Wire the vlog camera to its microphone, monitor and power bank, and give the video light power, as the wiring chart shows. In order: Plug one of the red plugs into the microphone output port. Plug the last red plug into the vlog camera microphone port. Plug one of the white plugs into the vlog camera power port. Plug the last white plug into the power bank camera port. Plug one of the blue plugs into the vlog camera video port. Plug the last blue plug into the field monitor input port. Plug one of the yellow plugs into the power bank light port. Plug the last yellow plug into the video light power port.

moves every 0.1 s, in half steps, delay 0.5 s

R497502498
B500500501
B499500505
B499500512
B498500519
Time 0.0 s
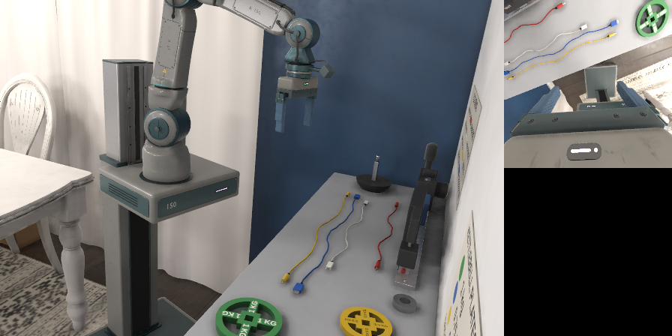C519 R531561513501600499433500425110e449480543

B497500525
R498502499 B496500529
B496500535
R498502499 B495500540
B494500546
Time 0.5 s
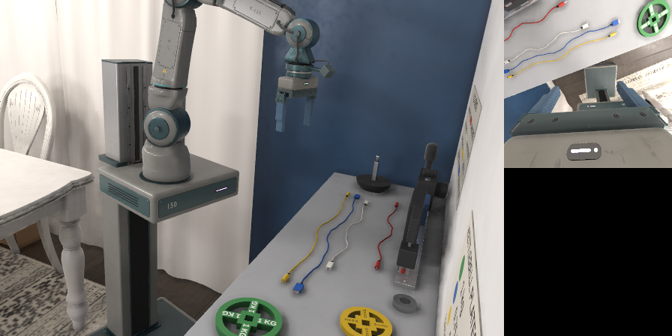C519 R532561517501600500436500423110e449480544

B493500550
R497500501 B492500558
R493496531 B491500563
B491500567
B491500571
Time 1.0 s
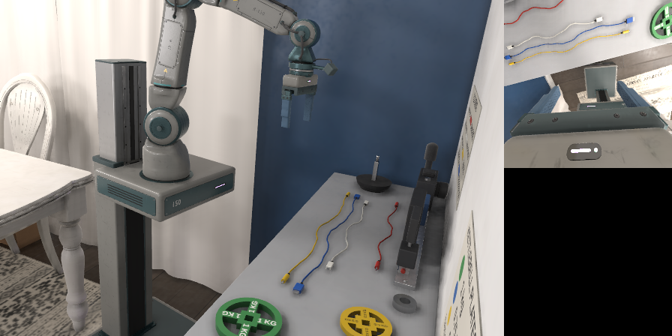C519 R534561530501600500445500416110e449480548

B492500573
B492500575
B491499579
R499502506 B490499584
B489499586
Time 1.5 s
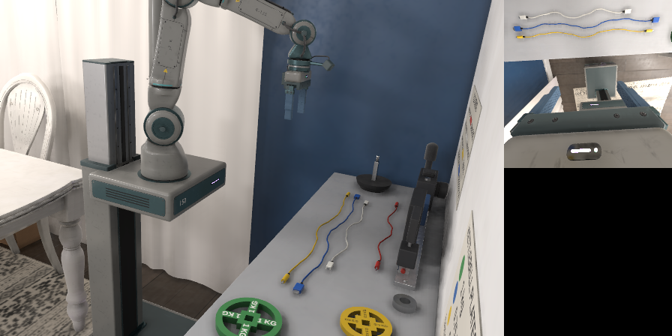C519 R534561561501600500468500405110e445480557

B489499587
B489499589
B489499591
B488499592
B488499593
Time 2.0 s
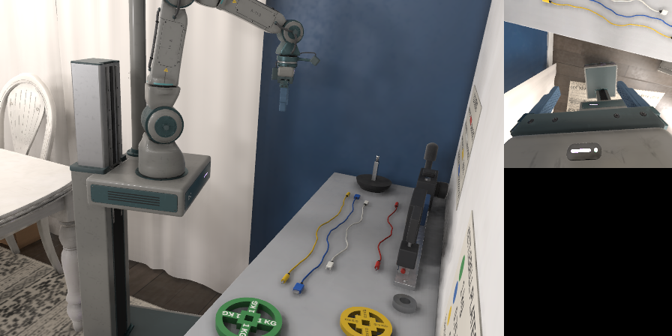C519 R526561590501600500493500400110e440480565

B488499594
B487499599
B487499597
B488499593
B489499591
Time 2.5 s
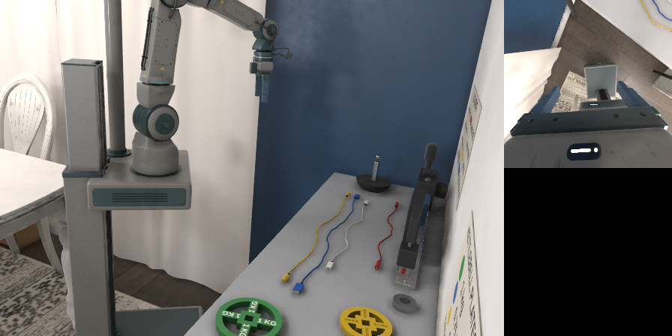C519 R506561623501600500524500403110e433480572

B490499589
B490499586
B490499583
B490499581
B491500578
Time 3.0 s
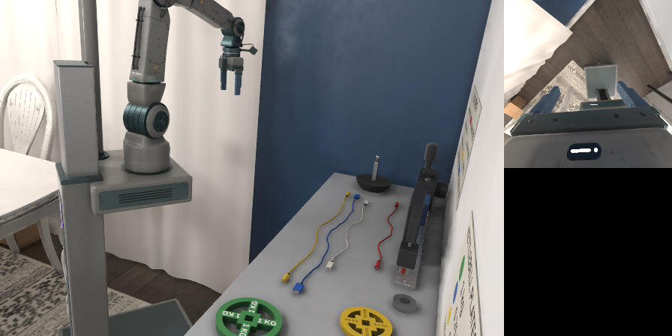C519 R472561650501600501557500418110e422480577

B491500574
B491500570
B491500569
B491500570
B493500560
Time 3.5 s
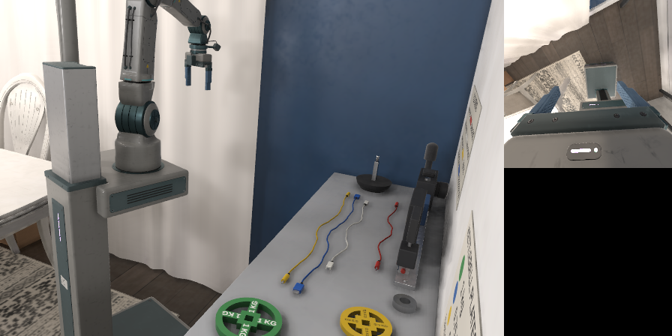C519 R439561663500600501578500437110e413480578

R477510521 B494500553
B494500548
B495500542
B496500536
R489504507 B496500530
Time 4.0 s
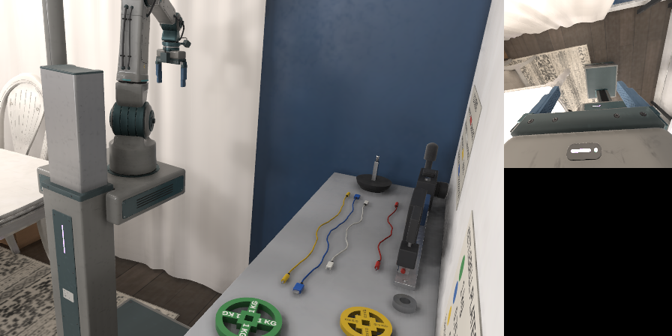C519 R411562667500600500590500456110e404481583

R497502501 B496500525
B497500519
B498500513
B499500507
B500500501
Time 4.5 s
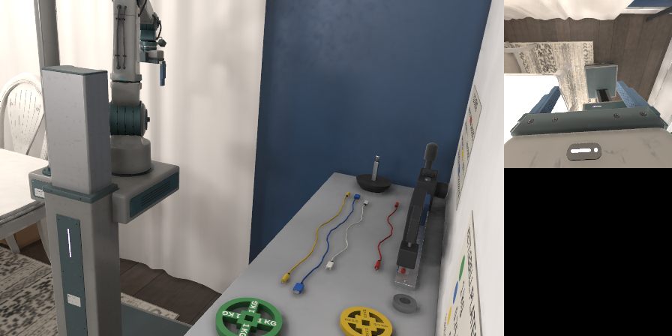C519 R396561664500600501595500468110e399481582

B503500494
B507500485
B512500475
R501502503 B516500466
R501502503 B520499459
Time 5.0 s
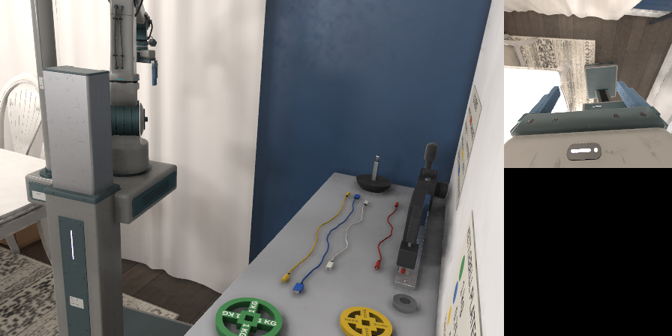C519 R392561663500600501596500472110e397481581

R501502503 B523499452
B527499446
B530498440
B534498433
R501504503 B536497427
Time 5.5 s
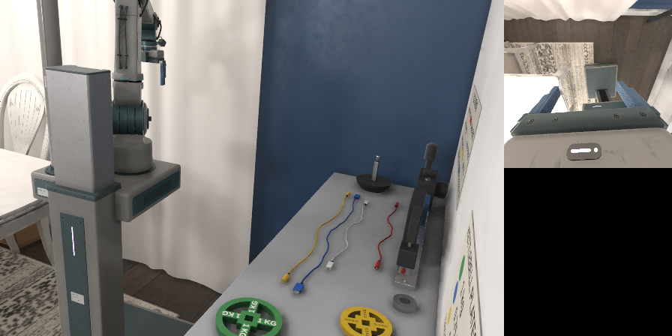C519 R404561669500600501593500464110e402481586

B539497424
B541497419
B543496418
B544496413
B545496412
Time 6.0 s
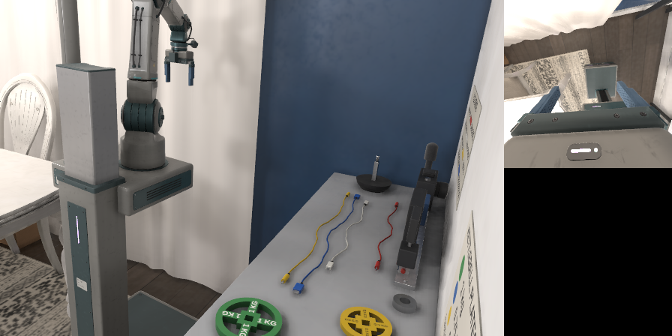C519 R439561680500600501582500443110e415481599

B546496412
B546495411
B546495412
B545495416
B544496419
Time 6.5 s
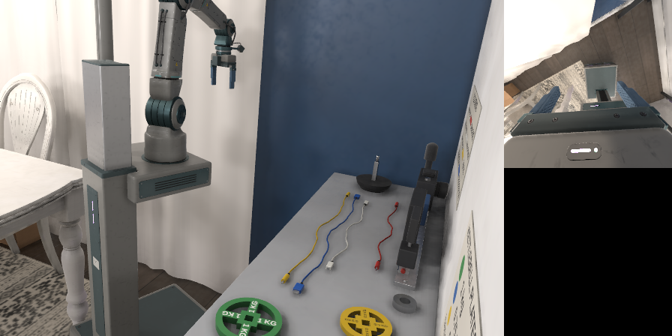C519 R481562686501600500564499423110e437480607

B543496420
B542496422
B539496426
B537496431
B534497438
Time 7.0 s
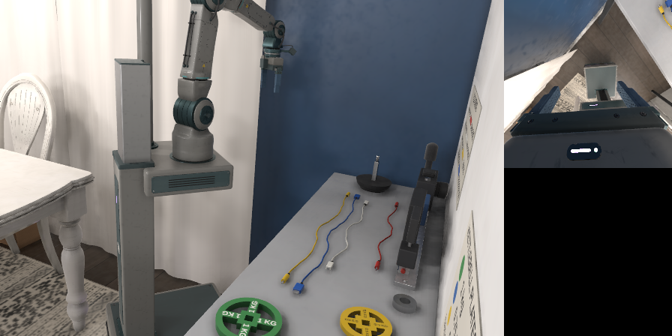C519 R533562671501600500534500406110e463480612

B531497443
B527497450
B525498455
R512506500 B522498464
B517498472
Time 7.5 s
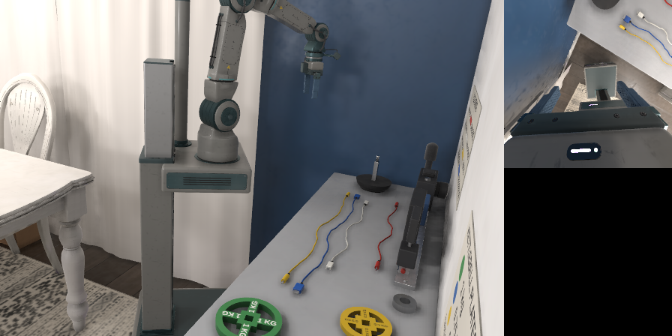C519 R564561649501600500510500401110e485480610

B512498478
R501500503 B509499485
B505499491
R496498502
hold
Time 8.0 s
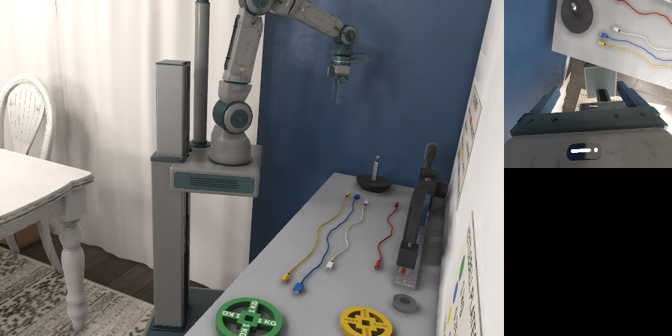C519 R583561632501600500494500400110e502481608

hold
hold
B500500500
R500506500
R500516500e500516500
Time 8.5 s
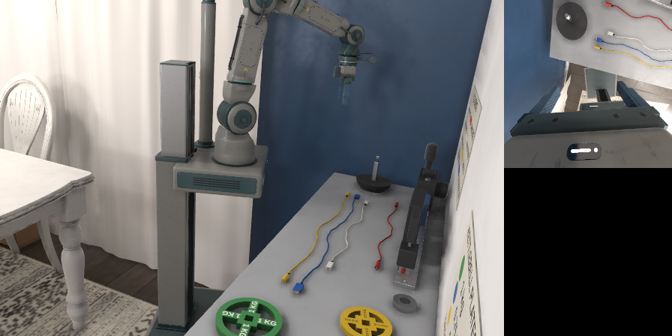C519 R586561630501600500491500400110e504481607

R500528500e500532500
R500538500e498544499
R500548500e500544500
R500558500e503544502
R500552500e502542501
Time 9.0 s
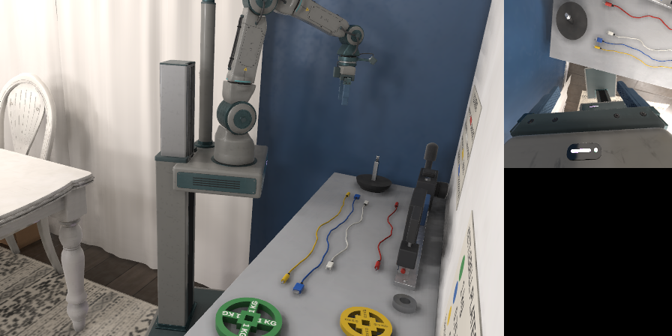C519 R586563629501600500491500400110e504481607

R500544500e500542500
R501538498e498542499
R500540500e498542499
R500542500e500542500
R498542499e500542500
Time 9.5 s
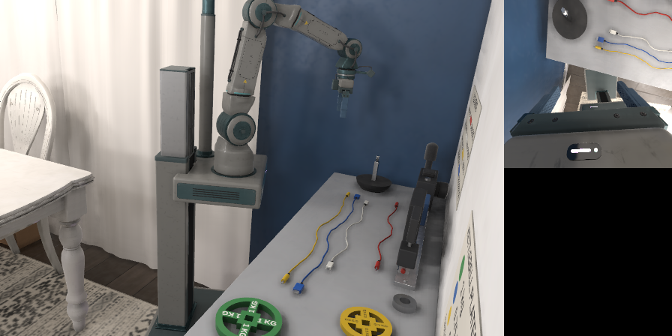C519 R586575630501600500491500400110e504493607

R500542500e500542500
R500540500e500542500
R500540500e500542500
R500540500e500542500
R500540500e500542500
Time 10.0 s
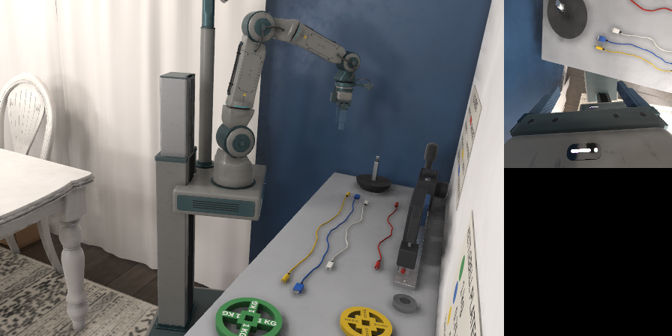C519 R586586629501600500491500400110e504504607

R500542500e500542500
R500542500e500542500
R500542500e500542500
R500540500e500542500
R500534500e498542499
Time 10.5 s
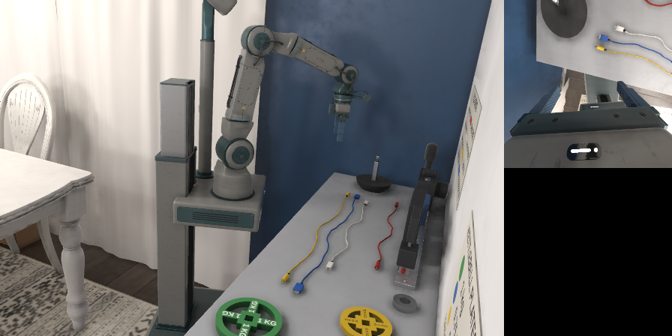C519 R586597630501600500491500400110e504514607

R500522500e497536498
R498510499e497520498
hold
hold
hold
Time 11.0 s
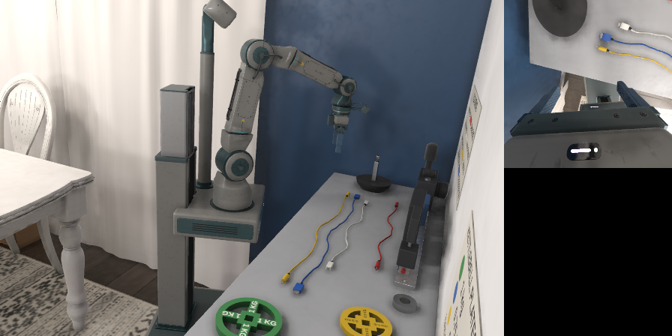C519 R586607630501600500491500400110e504525607

hold
R516510489499490497460
R536518473500480493460
R562530454498466487460
R580540439499454483460
R595550430501444479461
